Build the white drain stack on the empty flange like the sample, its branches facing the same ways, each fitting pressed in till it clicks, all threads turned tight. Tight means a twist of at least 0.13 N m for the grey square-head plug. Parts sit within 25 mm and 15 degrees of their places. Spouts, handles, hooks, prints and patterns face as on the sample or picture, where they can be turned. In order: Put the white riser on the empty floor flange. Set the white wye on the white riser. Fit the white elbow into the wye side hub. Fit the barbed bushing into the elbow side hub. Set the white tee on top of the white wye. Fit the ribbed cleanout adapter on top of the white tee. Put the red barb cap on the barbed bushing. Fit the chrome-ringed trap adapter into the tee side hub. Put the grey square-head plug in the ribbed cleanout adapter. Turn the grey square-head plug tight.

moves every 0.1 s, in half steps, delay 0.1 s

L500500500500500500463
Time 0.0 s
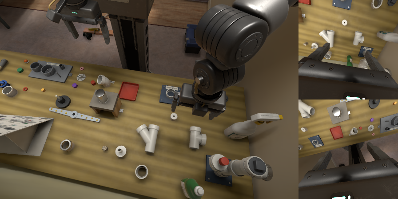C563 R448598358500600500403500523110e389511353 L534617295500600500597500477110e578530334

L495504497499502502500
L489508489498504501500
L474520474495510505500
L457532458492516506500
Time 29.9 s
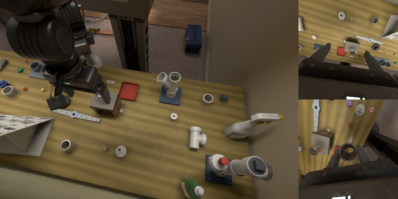C563 R436626361500600500468500595050e384534344 L455600300501600500402500520104e512513322

R500466500 L489496480
R498484499
hold
hold
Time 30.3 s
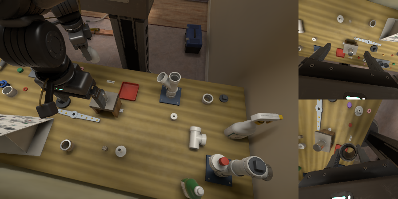C563 R436620362500600500468500595050e382528346 L453599297500600500402500520104e508513322

R502500501
hold
hold
B500500501
B500500511
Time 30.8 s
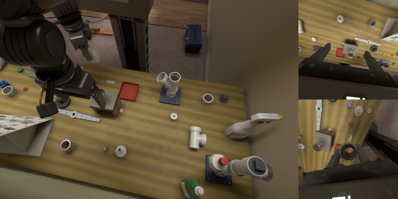C563 R437620362500600500468500595050e382528346 L453599297500600500402500520104e508513322

B500500529
B500500547
R506500500499498502500 B500500555
L506500500 B500500554
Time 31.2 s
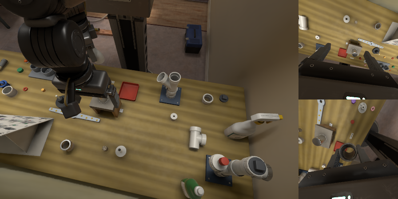C563 R443620359500600500459500591050e389528340 L466599296501600500401501511104e516513326

L504498501 B500500543
B500500525
L493498501
L491500500
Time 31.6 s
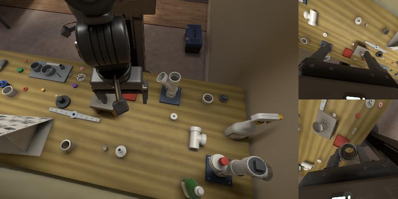C563 R453620358499600500449500586050e403528332 L482599298500600500400500500104e530513334

hold
hold
R502498501
hold
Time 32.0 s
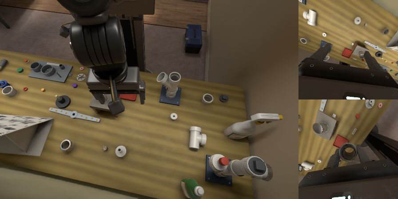C563 R452620358500600500449500586050e402528332 L480599298500600500400500501104e529513334

hold
hold
hold
hold
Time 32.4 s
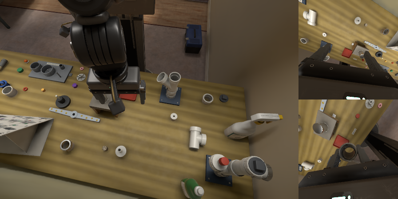C563 R452620358500600500449500586050e402527332 L480599298500600500400500501104e529513334

hold
R500504500 L500504500
R500516500e500516500 L500516500e500516500
R500532500e500534500 L500534500e500534500
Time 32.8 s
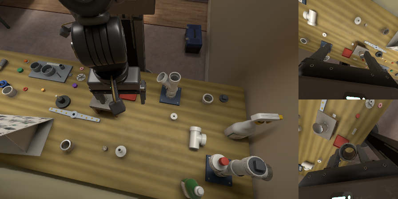C563 R452621358500600500449500586050e402528332 L481600298500600500400500501104e529513333

R500548500e500548500 L500550500e500548500
R500558500e502556496 L500558500e502554496
R500556500e502554496 L500554500e502552496
R499546502e501546498 L500546500e501546498
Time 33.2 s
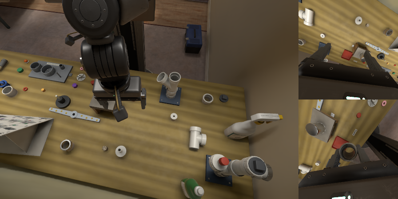C563 R452631358500600500449500586050e403536332 L481610298500600500400500501104e529522333

R500540500e499540502 L500540500e499540502
R499540502e499540502 L499540502e499542502
R500544500e500544500 L499544502e500544500
R500542500e500544500 L500544500e500544500
